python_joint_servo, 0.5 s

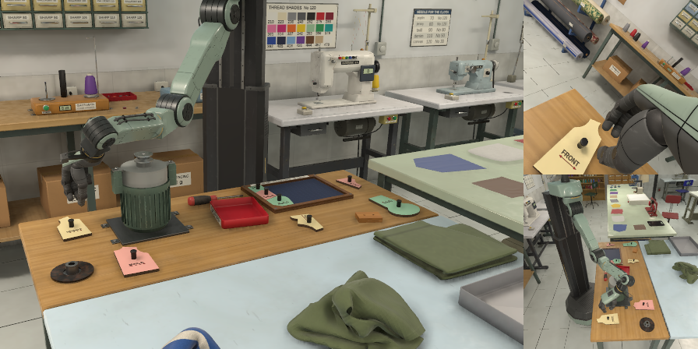R joints 12 40 57 -40 -109 102, 638 -257 100, -4 -6 -100, -56 -83 7, 26, tips 20 34 149, 31 79 150, 8 78 150, -13 49 80. Torso joints 691. Base. Camera 1929 602 679, -92 -22 -32, -24 97 2
arm.servo_j([0.207, 0.692, 0.998, -0.706, -1.910, 1.789])
arm.gripper.move(0.026)
arm.move_thumb(0.020, 0.034, 0.149)
arm.move_index(0.031, 0.079, 0.150)
arm.move_middle(0.008, 0.078, 0.150)
arm.move_ring(-0.013, 0.049, 0.080)
torso.move(0.691)
base.move(0.000, 0.000, 0.000)

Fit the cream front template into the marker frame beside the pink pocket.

arm.servo_j([0.220, 0.724, 0.884, -0.690, -1.836, 1.832])
arm.move_thumb(0.019, 0.033, 0.149)
arm.move_middle(0.008, 0.079, 0.150)
